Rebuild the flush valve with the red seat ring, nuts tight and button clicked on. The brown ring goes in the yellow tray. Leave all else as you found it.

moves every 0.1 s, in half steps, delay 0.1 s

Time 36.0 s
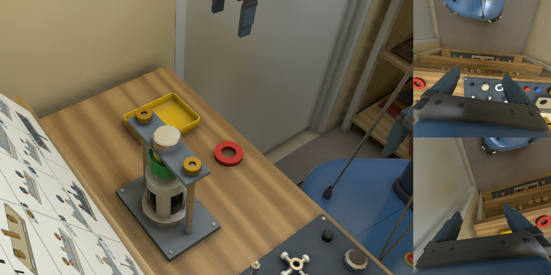C547 R523647473500600500553500415094e599608490 L593643368500600500553500415094e664609396

hold
R508500490
R521500473
R529502466
R529500466
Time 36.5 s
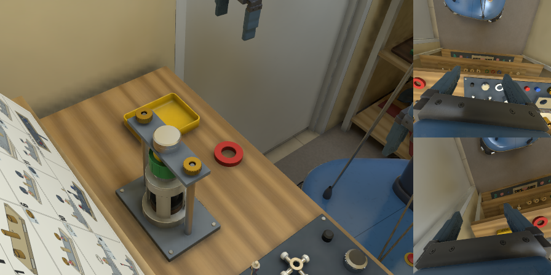C547 R526647470500600500553500415094e600608489 L593643368500600500553500415094e664609396

R523500469
R517502478
R509502488
R504500495
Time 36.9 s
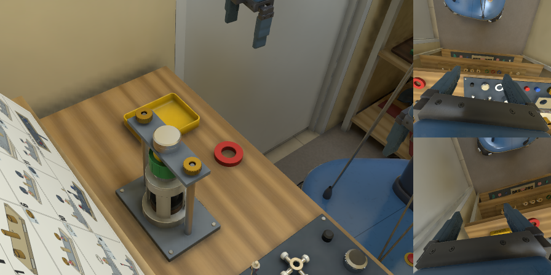C547 R531647464500600500553500415094e604609488 L593643368500600500553500415094e664609396

hold
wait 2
B502501500
B507502500
B515505500
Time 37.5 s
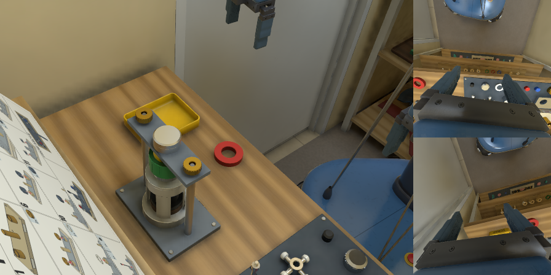C547 R531646463500600500553500415094e604609488 L593643367500600500553500415094e663609396

B522507500
B527509501
B530510501
B532511501
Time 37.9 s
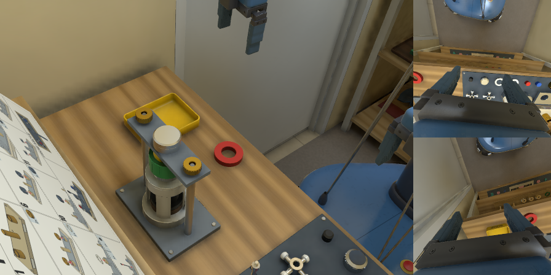C547 R525646456500600500553500415094e598609481 L587643361500600500553500415094e658609389

B531511500
R501500502 B529510500
B526508500
B521507501
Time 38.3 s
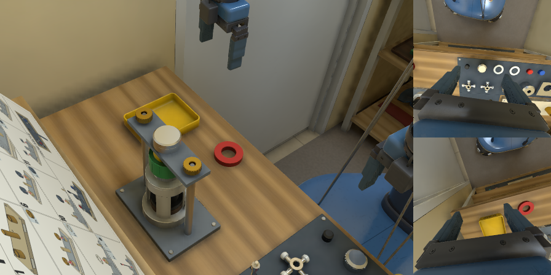C547 R516647444500600500553500415094e589609469 L578643348500600500554500416094e648609377

B514505500
B507502500
L505498504
hold
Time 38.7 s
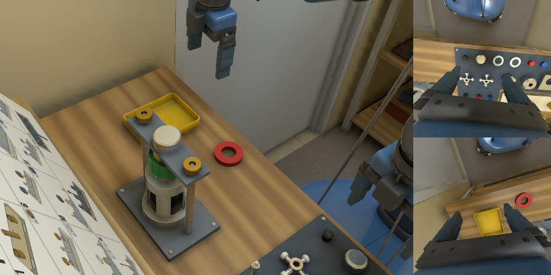C547 R510647438500600500554500416094e584609463 L573643342500600500554500416094e644609372

hold
hold
hold
hold
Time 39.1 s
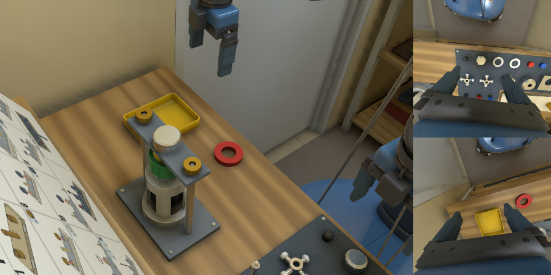C547 R511646439500600500554500416094e584609464 L574643344500600500554500416094e644609372

hold
hold
hold
hold
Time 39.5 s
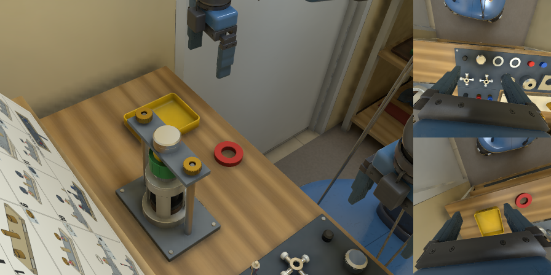C547 R511647439500600500554500416094e584609464 L574643343500600500554500416094e644609372

R495488484499500503464 L507494489498500504500
R491474466497500507500 L515486475494500509500
R486460446491502512500 L524478459489500516500
R482450432486502520500 L531472451487500522500
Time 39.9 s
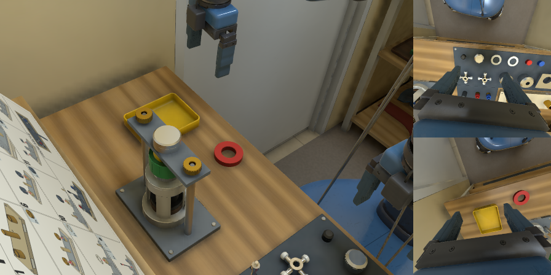C547 R510644435498600499554500416092e583608462 L575641341497600498554500416094e646610372

R481446423487502522500 L531470451486500523500
R481446418488504519500 L530472456486500520500
R477450416489504513500 L521480466489500513500
R477456413494504509500 L513488478494500509500
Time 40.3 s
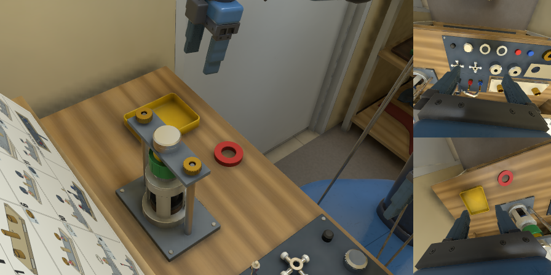C547 R506632418482598490551500414058e580607458 L582635330480597488553500415094e655612375

R476460411497502507500 L504494488
R478464410499502503500
R480468409501504497500
R483472410503504493500
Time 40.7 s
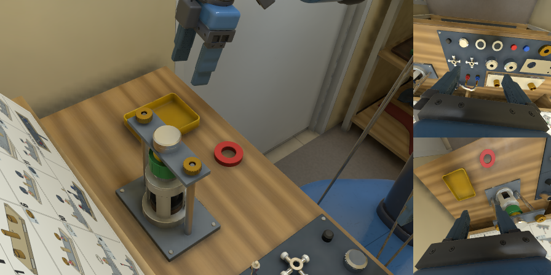C547 R500623399478597488549501413058e572601447 L583633327477596485553500415094e657612375

R484478409505502490500
R484484412506502487500
R488490426506502487500
R491496442504502488500
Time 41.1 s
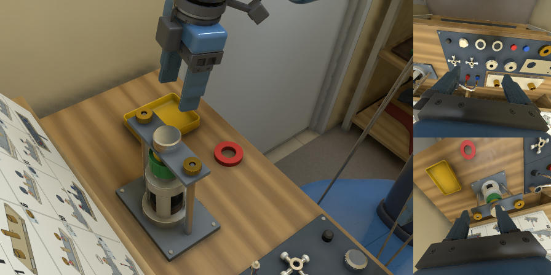C547 R496618378485599493547501412058e561589432 L584633327477596485553500415094e657612375

R493498462 L501500502
R495500480501500497500
R499502491
R501500497
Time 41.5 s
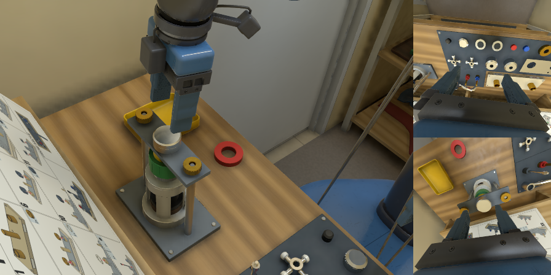C547 R495617369491599496546500411058e556580424 L583633327477596485553500415094e657612375

hold
hold
R497522495503500493500
R495542491506500487500
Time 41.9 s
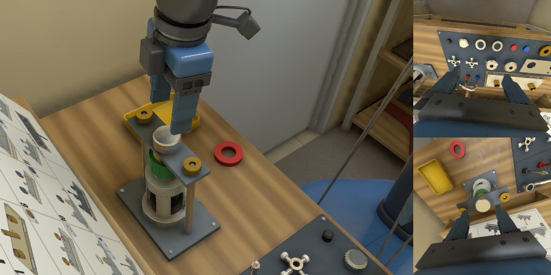C547 R495617369491599495546500411058e556580424 L584633327477596485553500415094e657612375

R497546495506500487500
R499542498505498492500
R500534500
R501526502500500500500
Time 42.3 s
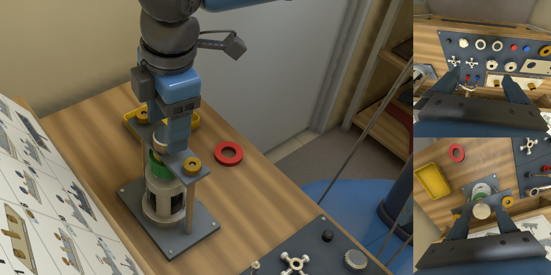C547 R494626367500600500547500412058e553574421 L583633327477596485553500415094e657612375

hold
R501504502
hold
R500502500500500500471
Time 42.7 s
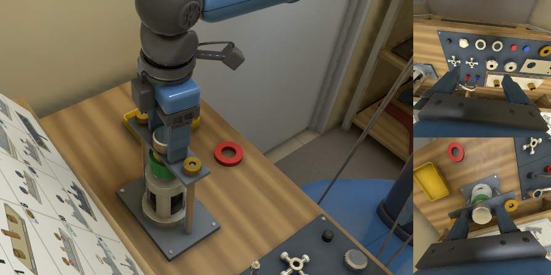C547 R494630368500600500547500412058e553575422 L584633327477596485553500415094e657612375

hold
hold
hold
hold
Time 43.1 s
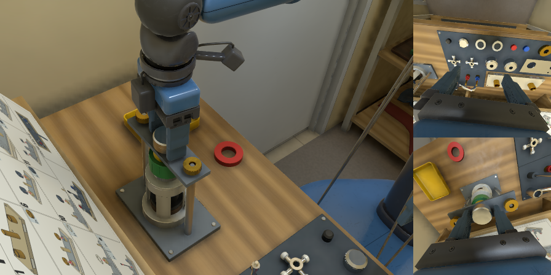C547 R494630367500600500547500412044e553575422 L584633327477596485553500415094e657612375

hold
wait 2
R502488499
R502476499
R502464499
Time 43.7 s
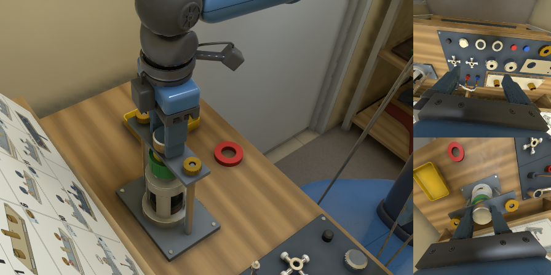C547 R494630368500600500547500412040e553575422 L583633327477596485553500415094e657612375

R503464501
R503464501
R499458503
R505460516
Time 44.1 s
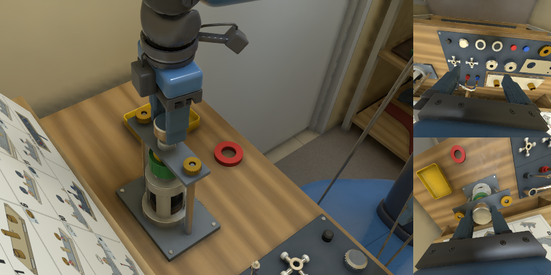C547 R494622367499600500547500412040e553574421 L584633327477596485553500415094e657612375

R514472531
R524508551
R530542564
R532570565
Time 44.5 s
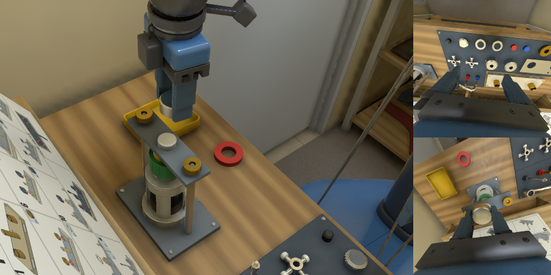C547 R497617374499600500547500412040e555580425 L583633327477596485553500415094e657612375

R527588556
R521598546
R517602536
R515604528
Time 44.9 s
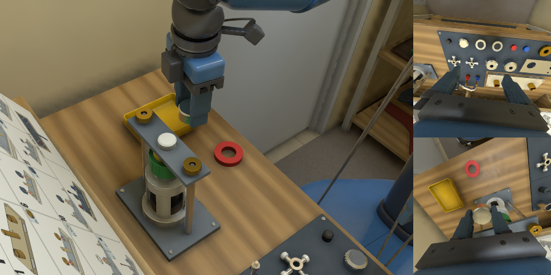C547 R503635387500600500547500412040e564593436 L584633327477596485553500415094e657612375

R512606523
R508604516
R505600511
R502584508
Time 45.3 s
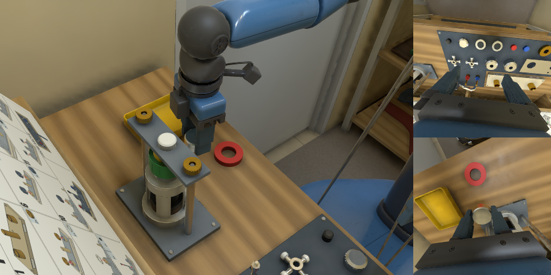C547 R506659392500600500547500412040e568598441 L584633327477596485553500415094e657612375

R502564503
R500542500
R502526499500500500520
R502512499
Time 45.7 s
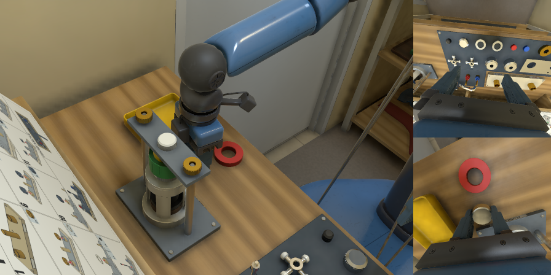C547 R506674393500600500547500412040e568597441 L583633327477596485553500415094e657612375

hold
hold
hold
hold
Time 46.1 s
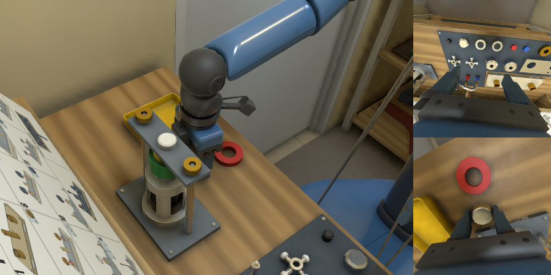C547 R506675393500600500547500412054e567597440 L584633327477596485553500415094e657612375

hold
hold
R500480500
R500458500500502500500
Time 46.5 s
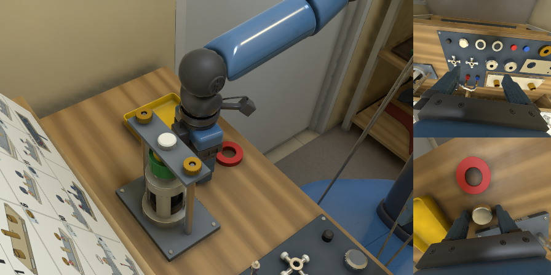C547 R506675393500600500547500412060e567597440 L584633327477596485553500415094e657612375

R502438499500512500500
R505424497500522500480
R509418492500528500500
R513418487500532500500
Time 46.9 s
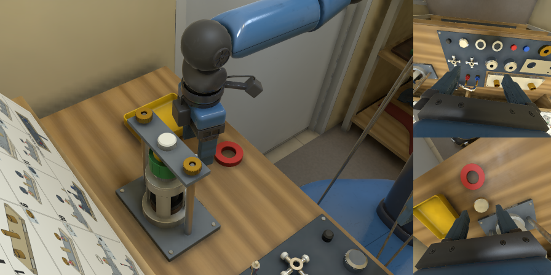C547 R507660392499600500536500407060e569598442 L584633327477596485553500415094e657612375

R515420482500534500500
R513422476501536497500
R510424466501534497500
R508428460500534500500
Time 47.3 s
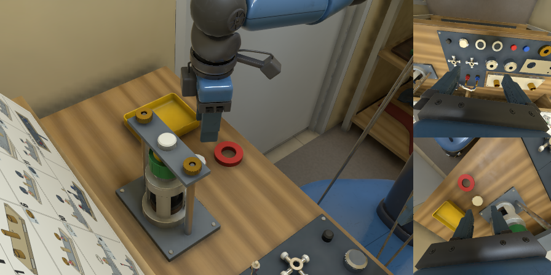C547 R510642387500600500510500401040e570598439 L584633327477596485553500415094e657612375

R506432452500534500500
R499438444500534500500
R492446437500534500500
R487454433500534500500
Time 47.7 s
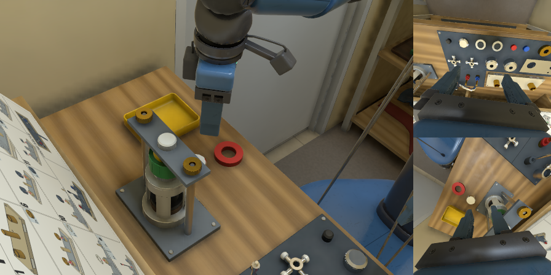C547 R510627376499600500484500401040e566592431 L584633327477596485553500415094e657612375

R481466427499534498500
R475478428499532498500
R476498437500526500500
R481516453498520501500
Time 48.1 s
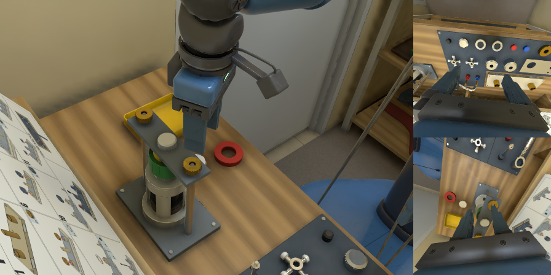C547 R505620360500600500460500408040e559578419 L584633327477596485553500415094e657612375

R488530477498510501500
R496538493
R500534500
R501524502
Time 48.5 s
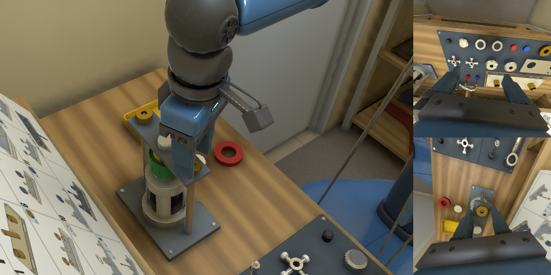C547 R503627355500600500454500411040e556571415 L584633327477596485553500415094e657612375

R501514502
hold
hold
R500500500500500500474
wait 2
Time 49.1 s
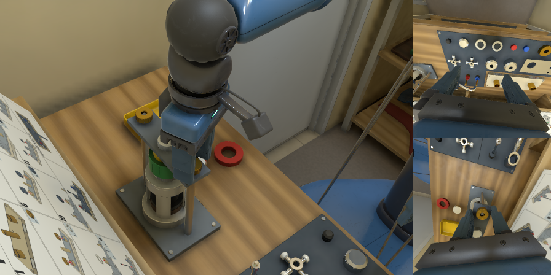C547 R503629355500600500454500411040e557572415 L584633327477596485553500415094e657612375

hold
hold
hold
hold
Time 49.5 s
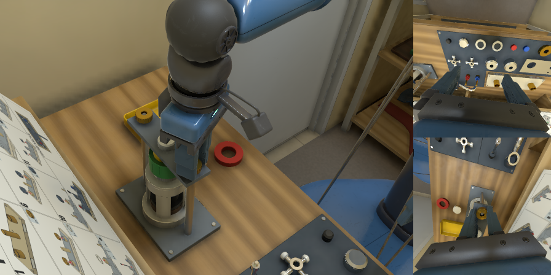C547 R503629355500600500454500411023e557572415 L584633327477596485553500415094e657612375

hold
R500500500500458500500
R500500500500414500500
R500500500500400500500
R500500500500400500500
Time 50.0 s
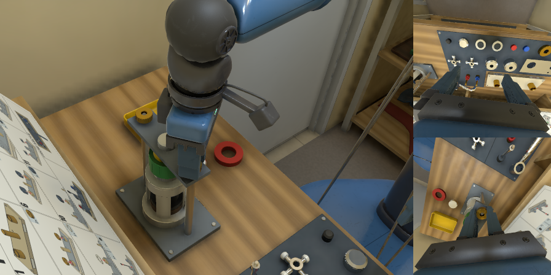C547 R503629355500600500485500401023e557572415 L584633327477596485553500415094e657612375

R500500500500400500500
R500500500500400500500
R501502502500400500500
R501502502500400500500
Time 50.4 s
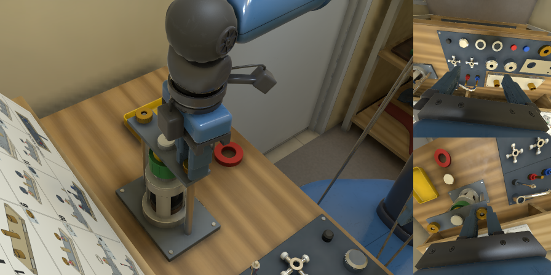C547 R503629355500600500558500418023e557571415 L584633327477596485553500415094e657612375

R501502502500400500500
R501502502500400500500
R501502502500400500500
R500502500500400500500
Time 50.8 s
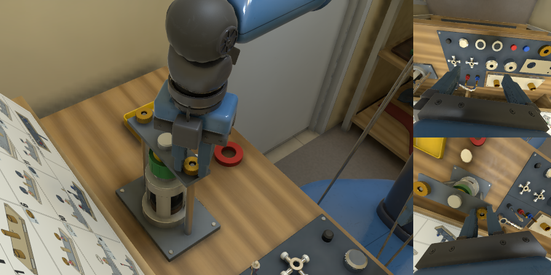C547 R503629355500600500598500482023e557572415 L584633327477596485553500415094e657612375

R500502500500398500500
R498502501500398500500
R498502501500400500500
R498502501500400500500
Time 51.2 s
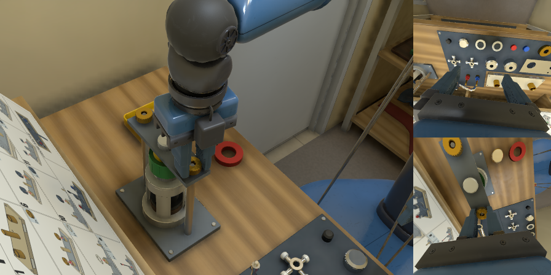C547 R503629355500600500583500556023e557571415 L584633327477596485553500415094e657612375

R498502501500400500500
R498502501500400500500
R498502501500400500500
R498502501500400500500
